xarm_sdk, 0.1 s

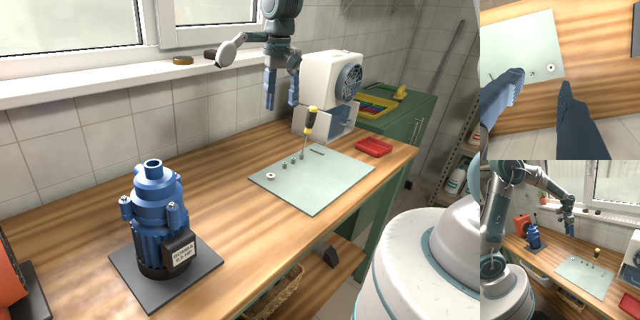R 553 135 276, 0 0 -100, 10 100 0, 54. Base. Camera -127 487 539, 81 -31 -50, -35 -94 3
arm.set_servo_cartesian([552.8, 134.8, 275.7, 179.8, 0.2, 174.3])
arm.set_gripper_position(507)
base.move(0.0, 0.0, 0.0)

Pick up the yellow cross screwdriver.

arm.set_servo_cartesian([582.9, 88.9, 268.4, 180.1, 0.6, 170.3])
base.move(0.2, -0.1, 0.0)
